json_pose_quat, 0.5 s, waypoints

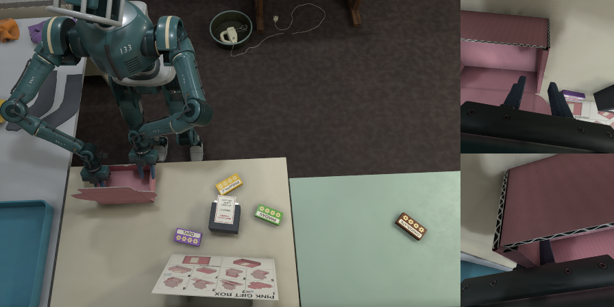R 522 -143 23, 54 3 -84, -6 100 0, 9. L 470 79 96, 57 1 -82, 7 100 6, 40. Base. Camera 917 528 1512, -36 -7 -93, -4 100 -5
{"right": {"position": [0.522, -0.143, 0.023], "rotation": [0.285, -0.029, 0.958, 0.008], "gripper": 0.009}, "left": {"position": [0.470, 0.079, 0.096], "rotation": [0.296, 0.042, 0.954, 0.020], "gripper": 0.040}, "base": [0.000, 0.000, 0.000]}

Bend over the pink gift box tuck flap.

{"right": {"position": [0.523, -0.145, 0.021], "rotation": [0.290, -0.025, 0.957, 0.006], "gripper": 0.000}, "left": {"position": [0.473, 0.071, 0.163], "rotation": [0.239, 0.212, 0.947, 0.025]}}
